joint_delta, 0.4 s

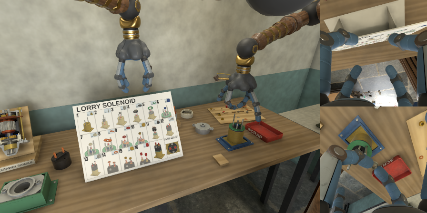R joints 31 85 -115 129 -110 74 5, 448 -43 168, 1 0 -100, 12 -99 0, 10, tips 0 -14 163, 122 0 174, 0 15 163, -121 0 174. L joints 81 98 -98 125 -88 79 -14, 518 425 328, -1 0 -100, 54 -84 0, 86, tips 0 52 179, 53 0 179, 0 -53 179, -53 0 179. Torso joints 455. Base. Camera -191 553 569, 86 -28 -43, -32 -95 -3

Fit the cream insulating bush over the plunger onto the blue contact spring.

R477471491526472523616490t500504497i501500500m500493496r500500500 L499500500500499500501499t500500500i500500500m500500500r500500500 B500500500
